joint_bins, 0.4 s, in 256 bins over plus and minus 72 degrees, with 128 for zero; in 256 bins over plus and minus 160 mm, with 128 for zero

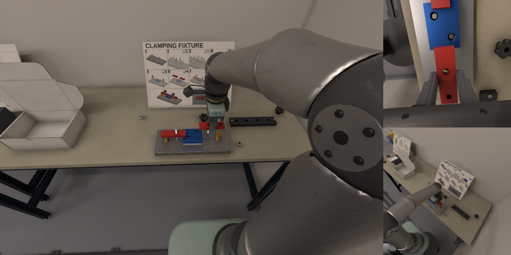R joints -17 0 -8 118 0 62 -81, 411 58 112, 1 0 -100, 100 0 1, 28. Torso joints 418. Camera 11 147 547, 66 -2 -75, -4 -100 0

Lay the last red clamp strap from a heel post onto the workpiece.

128 131 128 133 129 120 127 41 128
